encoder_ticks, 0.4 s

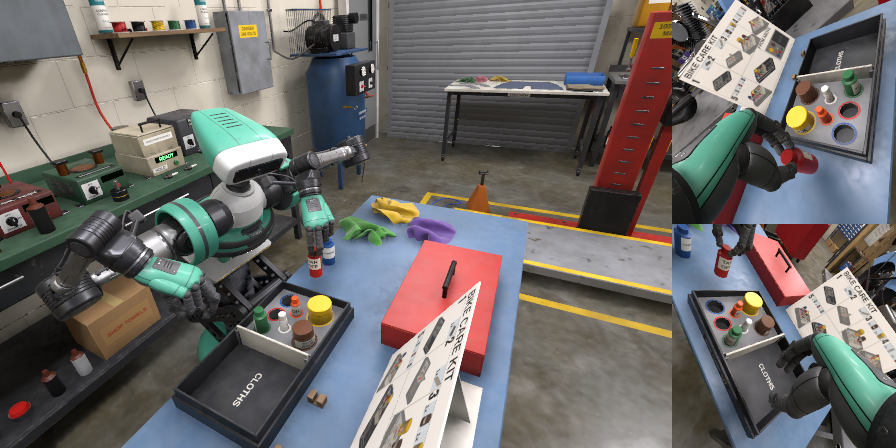R joints 13 89 49 100 113 -97 -21, 450 -413 195, 0 0 -100, 77 64 0, 34, tips 15 22 125, 24 72 126, 7 71 125, -10 40 66, -21 39 60. L joints 136 25 -83 107 91 -74 47, 480 -78 155, 0 0 -100, -77 64 0, 16, tips 15 -29 124, 24 -60 125, 6 -60 125, -10 -43 56, -22 -42 51. Torso joints 89. Base. Camera 987 -666 663, -51 70 -49, 82 57 -5
2195,3057,2605,3185,3339,950,1807,34,15,22,125,24,72,126,7,71,125,-10,40,66,-21,39,60,3593,2334,1107,3266,3078,1207,2587,16,15,-29,124,24,-60,125,6,-60,125,-10,-43,56,-22,-42,51,89,0,0,2048

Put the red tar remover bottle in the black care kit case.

2197,3058,2606,3184,3341,948,1808,34,15,22,125,24,72,126,7,71,125,-10,40,65,-21,39,59,3651,2194,1101,3150,3097,1177,2647,1,16,-48,118,22,-50,122,6,-49,120,-11,-42,56,-21,-41,52,88,0,0,2048
